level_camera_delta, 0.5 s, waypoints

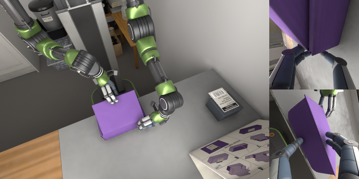R -149 601 366, 39 81 -44, 4 -49 -87, 62, tips 0 -40 145, 12 39 147, -12 40 146. L -20 707 239, -75 62 -24, 59 79 18, 13, tips 0 15 145, 12 -15 147, -12 -15 147. Base. Camera 753, -7 83 56, 100 8 0

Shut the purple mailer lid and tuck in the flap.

R499508491466500498482t500510499i500492500m500491499 L500500500500500500499t500500500i500500500m500499500 B501500500
